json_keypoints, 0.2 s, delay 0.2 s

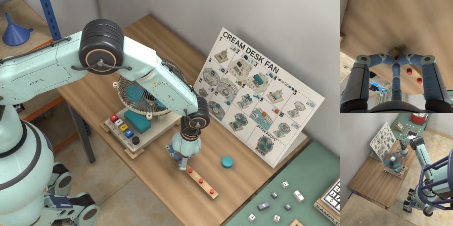R 367 -364 24, -18 4 -98, 27 -96 -9, 8, tips 0 -12 133, 10 6 133, -10 6 133. Base. Camera -75 -794 1168, 39 43 -81, 74 -67 0
{"arm": {"points": [388.8, -368.8, 141.6, 363.5, -350.4, 24.9, 370.9, -377.0, 22.4], "thumb": [0.0, -12.5, 132.6], "index": [9.9, 5.5, 132.8], "middle": [-10.2, 5.8, 132.7]}, "base": [0.0, 0.0, 0.000]}

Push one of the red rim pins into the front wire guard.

{"arm": {"points": [389.2, -367.0, 199.5, 363.7, -354.6, 82.4, 370.8, -373.3, 80.6], "thumb": [0.0, -10.2, 131.3], "index": [5.8, 3.5, 130.5], "middle": [-6.3, 3.7, 130.3]}, "base": [0.0, -0.1, 0.000]}
